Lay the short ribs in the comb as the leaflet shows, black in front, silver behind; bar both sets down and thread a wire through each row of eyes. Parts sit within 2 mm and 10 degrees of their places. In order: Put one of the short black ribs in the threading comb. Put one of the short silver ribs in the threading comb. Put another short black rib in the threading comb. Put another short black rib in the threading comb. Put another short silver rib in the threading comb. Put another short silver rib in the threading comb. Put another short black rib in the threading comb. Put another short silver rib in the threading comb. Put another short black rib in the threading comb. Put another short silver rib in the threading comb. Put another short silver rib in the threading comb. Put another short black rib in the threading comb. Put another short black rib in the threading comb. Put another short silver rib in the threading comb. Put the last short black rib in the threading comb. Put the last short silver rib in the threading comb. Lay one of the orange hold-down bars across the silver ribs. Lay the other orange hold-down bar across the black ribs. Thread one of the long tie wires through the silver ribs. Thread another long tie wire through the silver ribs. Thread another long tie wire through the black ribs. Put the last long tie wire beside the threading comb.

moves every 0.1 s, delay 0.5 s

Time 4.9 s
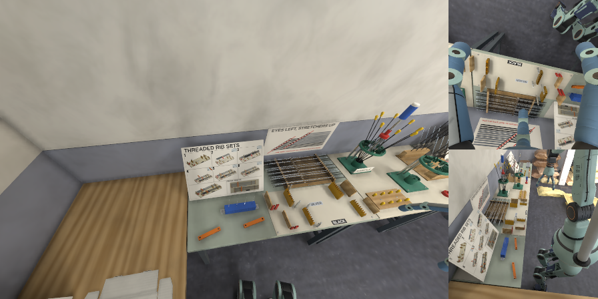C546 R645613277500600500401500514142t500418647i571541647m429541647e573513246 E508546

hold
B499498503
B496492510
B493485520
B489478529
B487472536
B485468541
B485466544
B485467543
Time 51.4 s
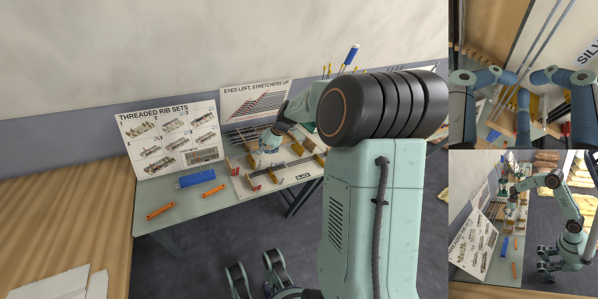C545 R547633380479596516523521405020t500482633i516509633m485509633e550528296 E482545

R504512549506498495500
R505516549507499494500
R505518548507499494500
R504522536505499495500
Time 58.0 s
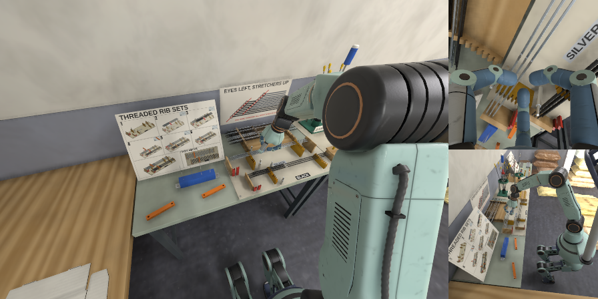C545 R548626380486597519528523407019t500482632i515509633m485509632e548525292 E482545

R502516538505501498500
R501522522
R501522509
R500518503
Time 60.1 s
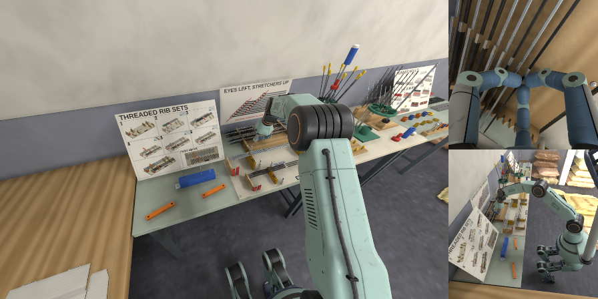C545 R550641415491595529529531409005t500489633i508506634m491506633e550550317 E482545

R500491500
R500482500
R500474499
R502468494
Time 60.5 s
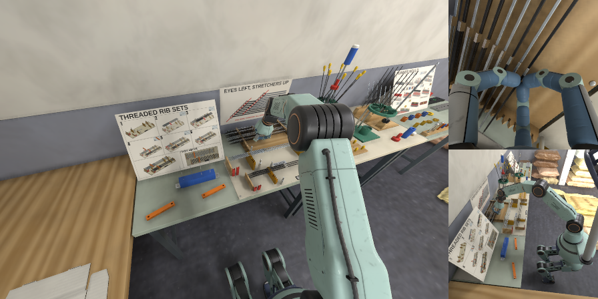C545 R550641415491595529529530409002t500487633i506504634m494503633e550550317 E482545

R505464487
R509465476
R512468466499500499500
R514479458495499498500
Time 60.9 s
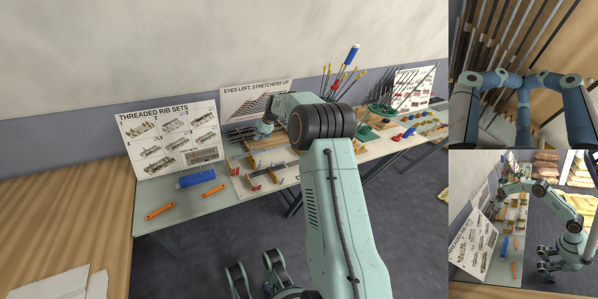C545 R550638415491595529529530409001t500490632i506505634m493505633e550549316 E482545

R515490454492500498500
R517497452493500498500
R518499451
R520500450
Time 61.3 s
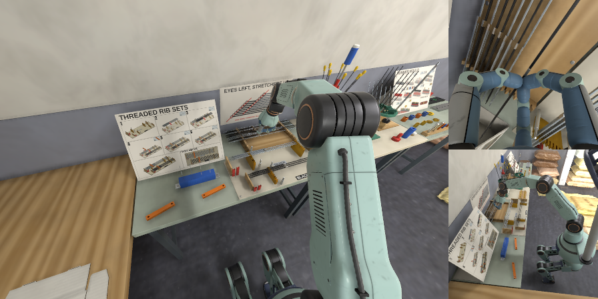C545 R552623409491595529529531409001t500490632i506505633m493504633e551539308 E482545

R519502451
R519506453
R517510456
R514520463
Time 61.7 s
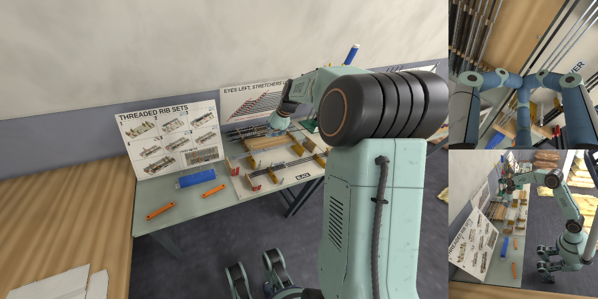C545 R559617390493597522530523408001t500490632i506505633m493504633e551527295 E482545

R510529472
R506523484
hold
hold
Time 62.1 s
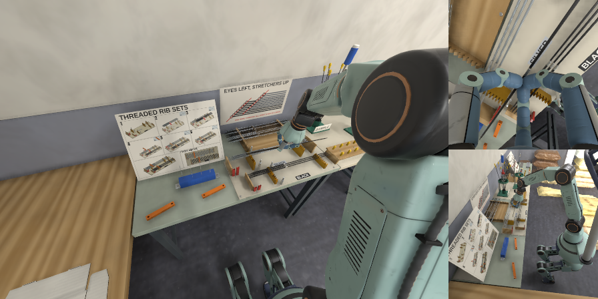C545 R567618369493597522530523407001t500490632i506505633m493504633e551518281 E482545

hold
R499511502
R498522502500501500500
R499523501499501502500
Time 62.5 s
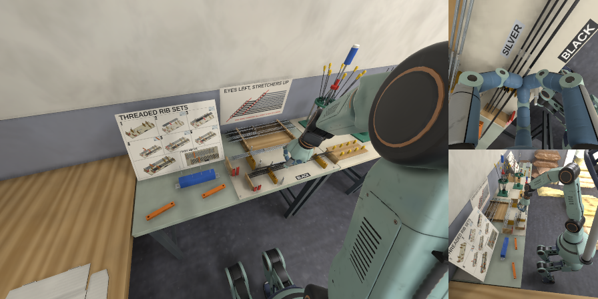C545 R571628356493597521530522407001t500490632i506505633m493504633e551516277 E482545

R500517499499501504500
R501513499499500505500
R501511499499500505500
R501506499499500503500
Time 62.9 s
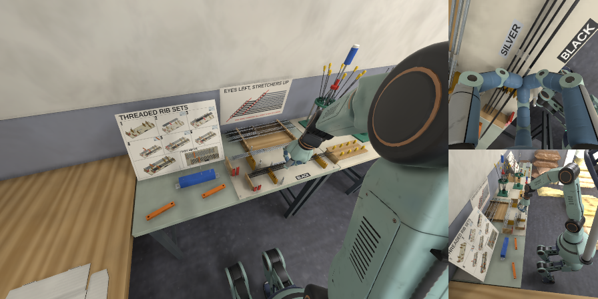C545 R571629356493598521530522407001t500490632i506505633m493504633e551517278 E482545

R500502500
hold
hold
hold
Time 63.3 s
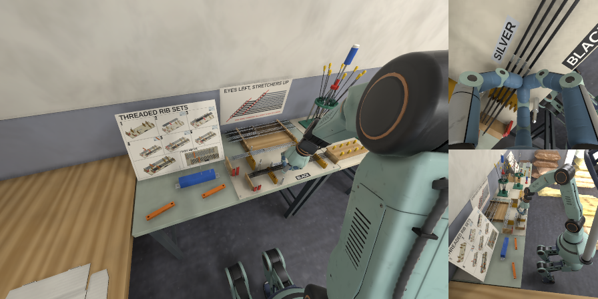C545 R571638356489597520528522407001t500490632i506504633m493504633e553520284 E482545

Rt500500499i500499497m501499497
Rt500494500i506503499m494503499
Rt500490501i511505500m490505500
Rt500490502i512506501m489505501
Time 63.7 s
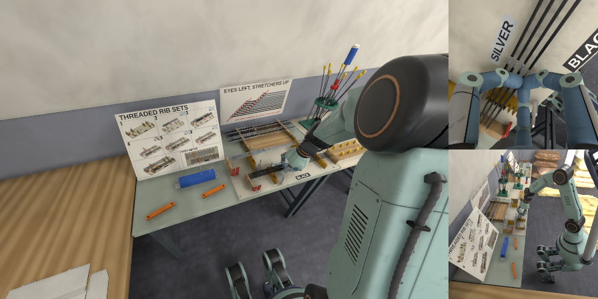C545 R571639356487597519528522407001t500490632i505504633m493505633e554520285 E482545

Ri510505501m492504501
Rt500498500i504502501m497502500
hold
R500499499
R501494496
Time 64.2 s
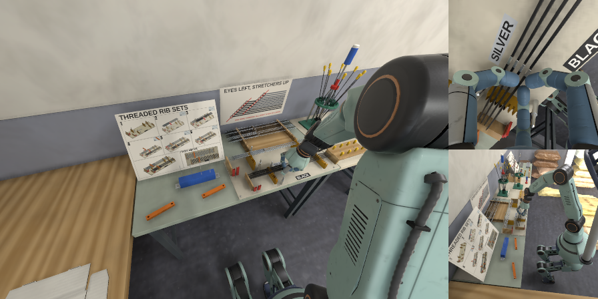C545 R571639356486597519528522407014t500483632i512507632m487507632e554520285 E482545

R502488493
R503485492
R503486493
R502492495
hold
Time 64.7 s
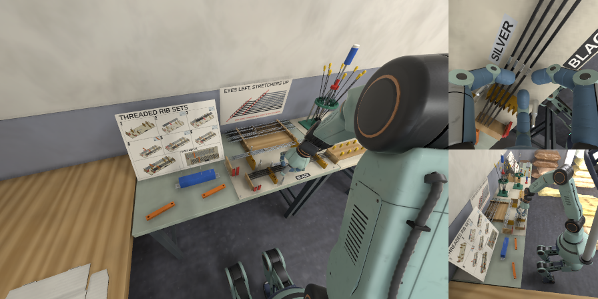C545 R571639356486597519528522407025t500480633i518510633m483510633e554520285 E482545

R500500500
hold
R499498503
R495487516
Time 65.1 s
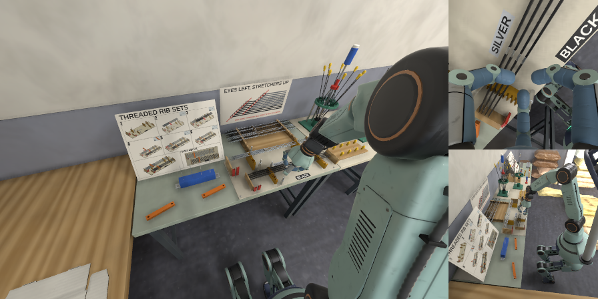C545 R572633353486597519528522407025t500480633i518510633m483510633e553518280 E482545

R490478531
R485486542501500500500
R483500547503500499500
R482506549503500499500
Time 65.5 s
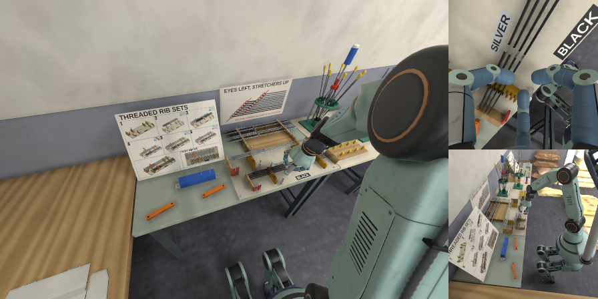C545 R572633353486597519528522406025t500480633i518510633m483510633e553517280 E482545

R482507549503500499500
R482507550503500499500
R482508550504500499500
R482508550504500499500
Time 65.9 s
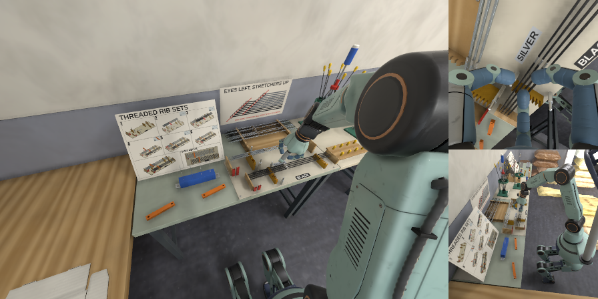C545 R567627367487597520528523407025t500480633i518510633m483510633e553519283 E482545

R482507550504500499500
R482507550
R483509546503500500500
R487516535503500499500
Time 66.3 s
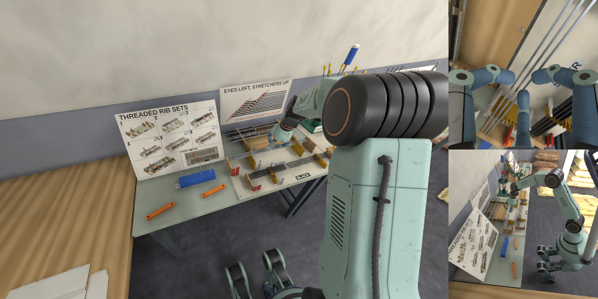C545 R560630388489597523529525408025t500480633i518510633m483510633e552528297 E482545

R492521522503500499500
R497520510
R499515503
R500508500
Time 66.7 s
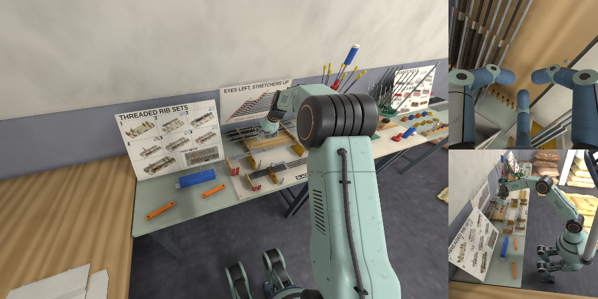C545 R552632410490596526529528408025t500480633i518510633m483510633e551542311 E482545

hold
hold
Rt500505501i495497500m504497500
hold
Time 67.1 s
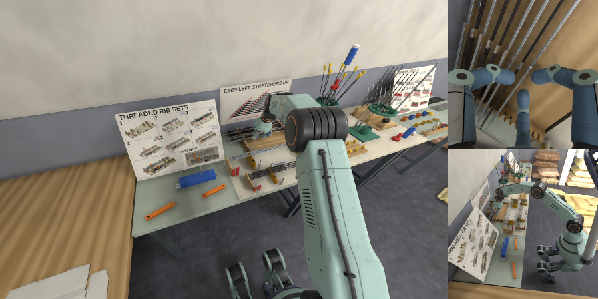C545 R549640418491596528529530409025t500480633i518510633m483510633e550553318 E482545

R500502499t500505500m504497500
Rt500504500i495497499m505498500
Rt500503501i495497500m505498500
Ri495497500m505498500
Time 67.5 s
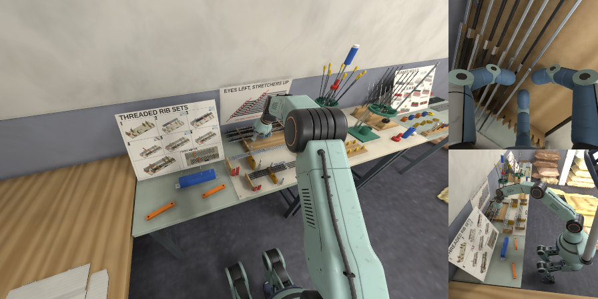C545 R549641418491595529529530409025t500480632i518510633m483510633e550553319 E482545

Rt500503501i496497500m504497500
Rt500504501i495497500m504497500
Rt500499500i495497499m504497499
Ri495496499m505497499
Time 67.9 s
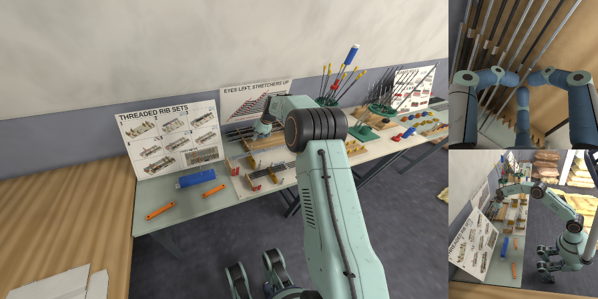C545 R549641418491595529529531409012t500486632i512507633m488507633e550553319 E482545

Rt500502498i497497496m503497497
Rt500504498i496496495m504497496
R500498501
R500493500t500504499
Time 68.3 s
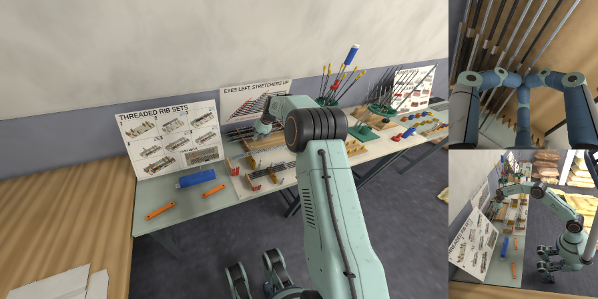C545 R549641418491595529529530409004t500489633i508506634m492505634e550553319 E482545

R500485500
R500477500
R502470497
R504466490
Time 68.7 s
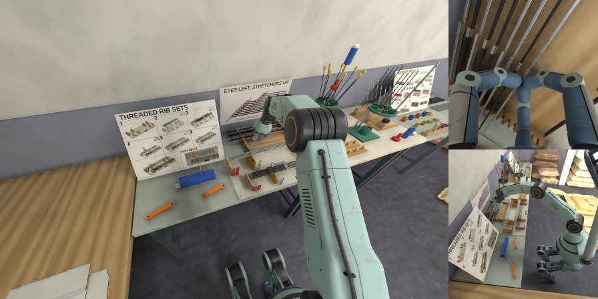C545 R549641418491595529529530409003t500488632i506505633m493505633e550553318 E482545

R506465479
R508466469
R508474460497500500500
R505486453494500499500
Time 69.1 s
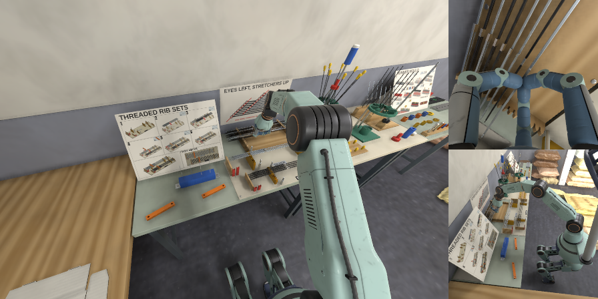C545 R549634418491595529529530409001t500490631i506505633m493505632e550551317 E482545

R500496451493500498500
R497502451494500498500
R493507455
R490511458
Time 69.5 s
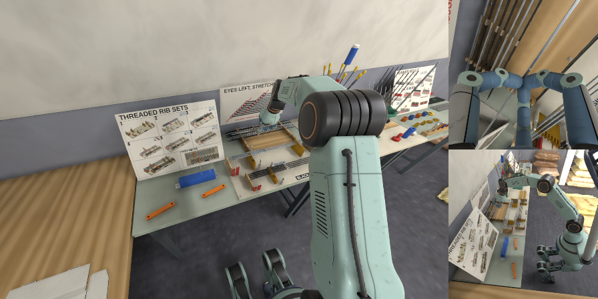C545 R552619408491595529529530409001t500490631i506505633m493505632e550539308 E482545

R491510468
R496505484
hold
hold
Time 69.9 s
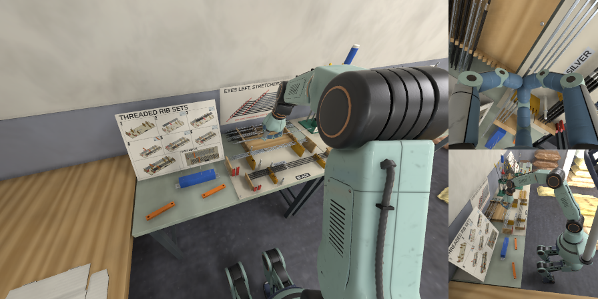C545 R552618387493597522530523407001t500490631i506505633m493505632e549526294 E482545

R500500500499500500500
R500500500
hold
R500506501
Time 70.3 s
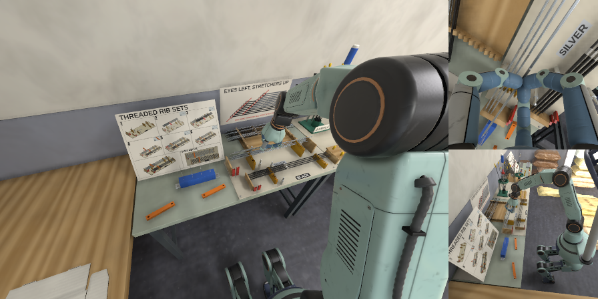C545 R549621376493597521530523407001t500490631i506505633m493505632e547521286 E482545

R499517502500501500500
R499522501500501501500
R500520500499501502500
R501516498499500504500
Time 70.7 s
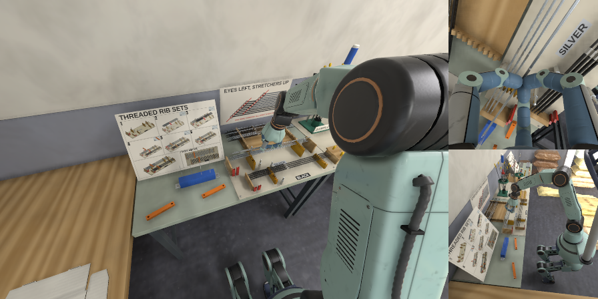C545 R549621376493598520530522407001t500490631i506505633m493505632e547521286 E482545

R501512499499500506500
R501508500499500505500
hold
R500501500
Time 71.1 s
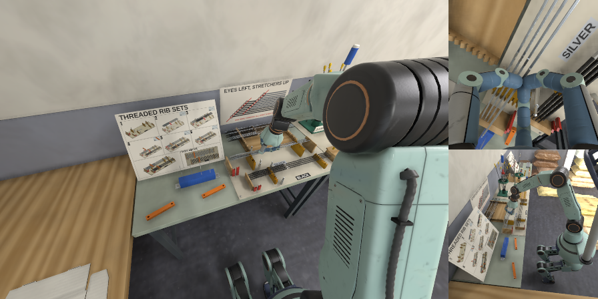C545 R549628376492598520529521407001t500490631i506505633m493505632e547523289 E482545

hold
hold
Rt500501499i497497497m503497497
Rt500498500i502500498m498500498
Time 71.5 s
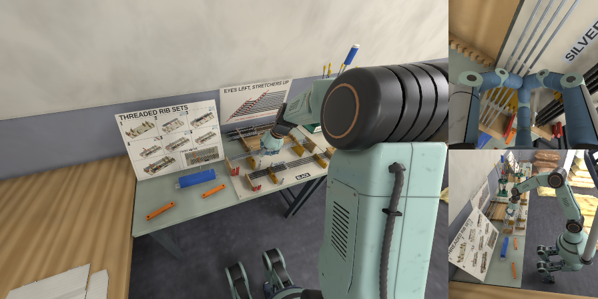C545 R549633376486597519527522406001t500490631i506505632m494505633e548525292 E482545

Rt500494501i507503500m493503499
Rt500493502i509504501m491504500
Rt500494502i510505502m491504501
Ri505503501m495502501
Rt500499500i502501500m499501500
hold
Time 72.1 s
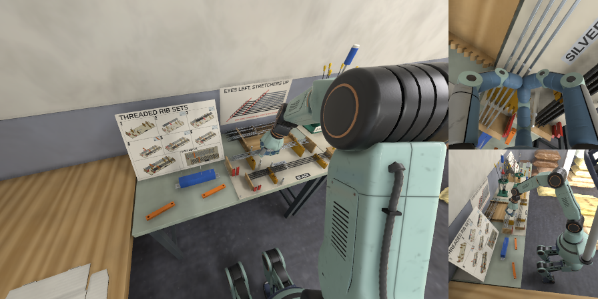C545 R549633376486597519527522406002t500490631i506504632m493505632e549525292 E482545

R501494497
R502484492
R501480501
R498485523501500499500
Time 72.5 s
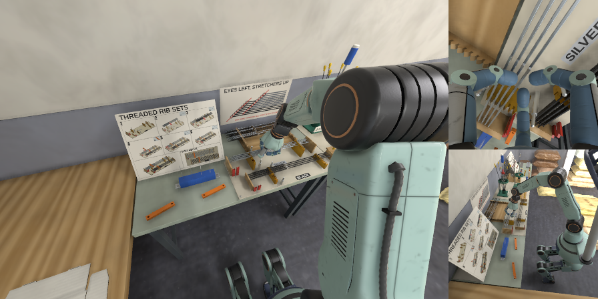C545 R549633376486597519527522406019t500483633i516509633m484509632e549525292 E482545

R496495542502500499500
R497505550503500499500
R498510552504500498500
R499512552504500498500
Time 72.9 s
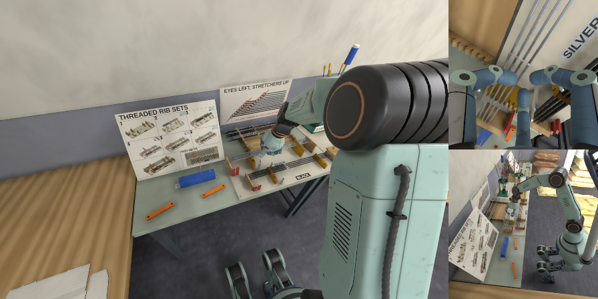C545 R549630374486597519527522406020t500482633i516509633m485509632e548523290 E482545

R499513553504499498500
R500513553505499498500
R499516545505500499500
R499522530
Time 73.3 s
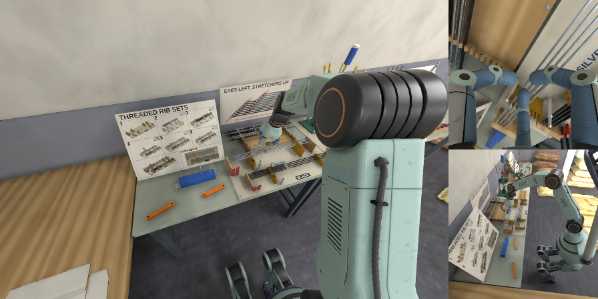C545 R548627389487597521528524407020t500482633i516509633m485509632e549529298 E482545

R499524517
R500519507502500500500
R500512502
hold
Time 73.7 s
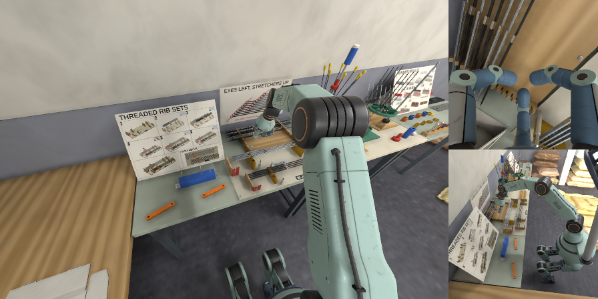C545 R548632412490596525529527408020t500482633i516509633m485509632e550546314 E482545

hold
hold
Rt500504501i495498500m504497500
hold
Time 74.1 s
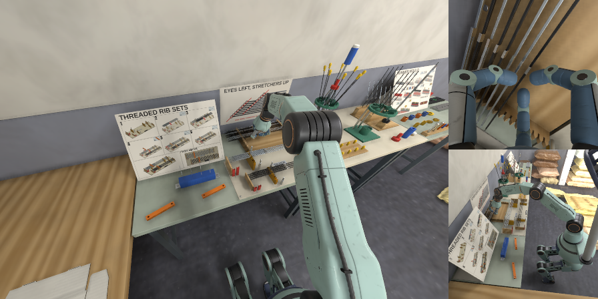C545 R548641421491596528529530409020t500482633i516509633m485509632e550557320 E482545

Rt500504501i495497500
Rt500504501i495497500m504498500
Ri496497500m504498501
Rt500504501i495497500m504498501
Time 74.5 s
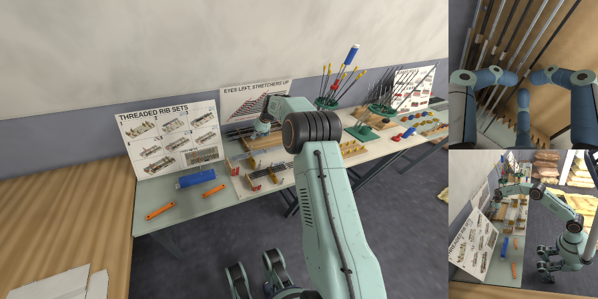C545 R548641421491595529529531409019t500483632i516509633m485509632e550556320 E482545

Rt500498500i495496499m504497500
Ri495496499m505496499
Rt500502499i498497498m502498498
Rt500505499i496496496m504497496
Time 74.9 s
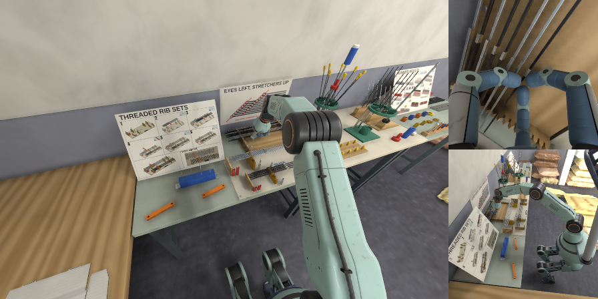C545 R548641421491595529529531409007t500489632i510506633m489506632e550556320 E482545

R500499501t500505498i496496495m504497495
R500494500
R500486500
R500479500t500503499
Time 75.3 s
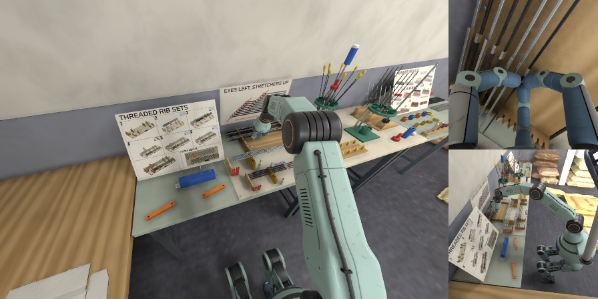C545 R548641421491595529529530409004t500487632i506505634m493505634e550556320 E482545

R502472497
R503466492
R506465482
R509467471
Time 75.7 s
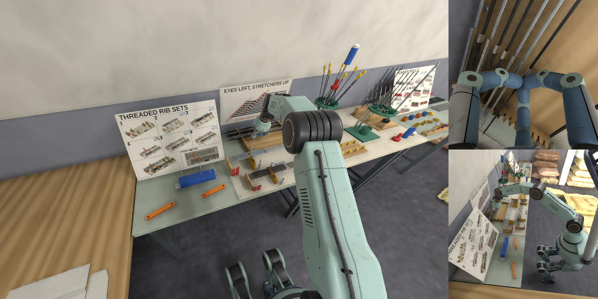C545 R548639421491595529529530409002t500490632i506505633m493505633e550556320 E482545

R513474462498500499500
R515484457495500498500
R516493454494500498500
R516497452494500498500
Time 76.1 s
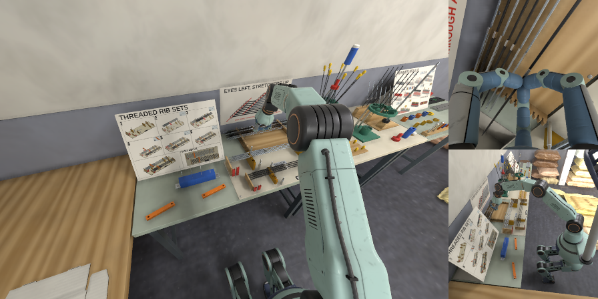C545 R549627418491595529529531409002t500490632i506505633m493505633e550550317 E482545

R517499452495500499500
R518501453
R519501452
R518501452
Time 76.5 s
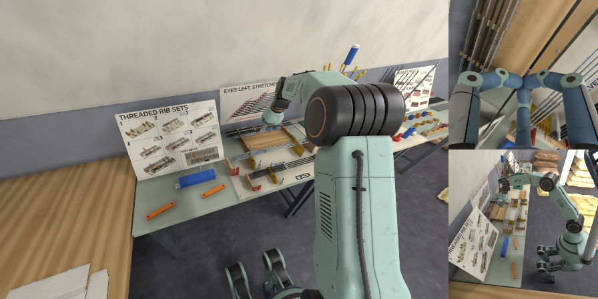C545 R555617402492596526530527408002t500490632i506505633m493505633e551535304 E482545

R518503453
R517508456
R515517462
R511526471
